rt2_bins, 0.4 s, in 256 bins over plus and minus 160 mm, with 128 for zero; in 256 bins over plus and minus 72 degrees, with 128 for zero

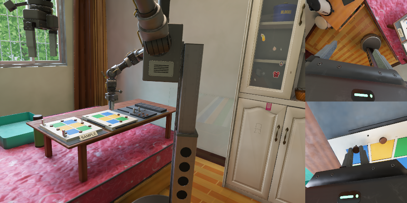R 438 -492 853, 0 0 -100, -81 59 0, 20. L 420 506 1311, 0 0 -100, 0 -100 0, 110. Base. Camera 45 1178 1337, 3 -97 -24, -100 -4 5

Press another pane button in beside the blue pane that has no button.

0 129 128 115 128 128 128 255 128 128 128 128 128 128 0 128 128 128
